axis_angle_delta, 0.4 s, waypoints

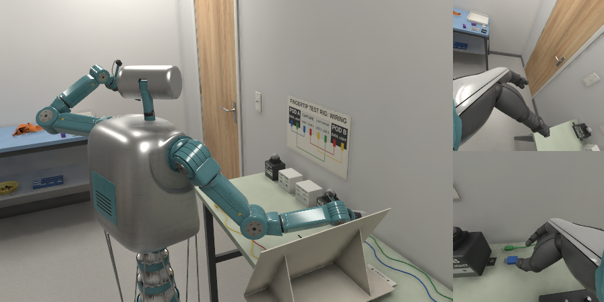R 581 -506 62, 45 52 -73, 76 -65 0, 22, tips 15 21 125, 15 72 125, 6 43 74. L 280 458 484, 72 -46 -52, -33 -88 33, 96, tips 15 12 123, 21 -106 124, 4 -106 125. Base. Camera -593 -1160 849, 61 71 -35, 75 -66 -4

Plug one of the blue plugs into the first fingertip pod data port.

right position: 0.4 0.4 -0.8; rotation: -0.76 0.25 -0.59 0.1; thumb: 0.0 0.1 0.0; index: 0.0 -0.2 0.0; middle: 0.0 0.0 0.0
left position: 0.0 0.0 0.0
base: 0.0 0.0 0.0
